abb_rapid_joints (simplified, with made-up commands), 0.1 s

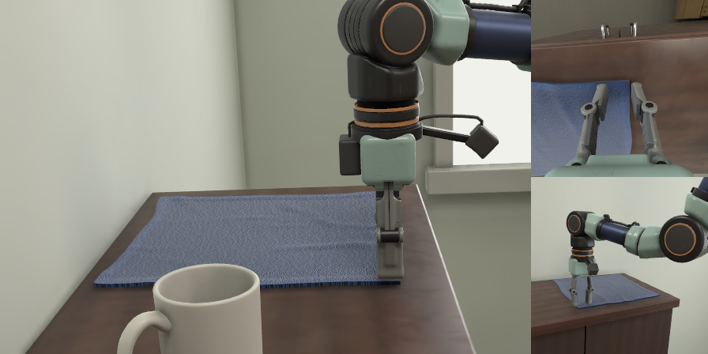R joints -25 14 84 0 -99 27, 389 180 27, 0 -1 -100, 3 100 -1, 32. Torso joints 562. Base. Camera 432 958 325, 10 -96 -26, -99 -9 -6
MoveAbsJ [-25.0,14.4,84.3,-0.2,-98.9,26.7], v10, fine, tool0;
g_MoveTo 32.3;
Set_torso [562.1];
Set_base [0.0,0.0,0.0];

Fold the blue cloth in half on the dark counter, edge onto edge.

MoveAbsJ [-25.1,14.3,83.3,-0.2,-97.8,26.8], v40, fine, tool0;
Set_base [0.0,-0.2,0.0];
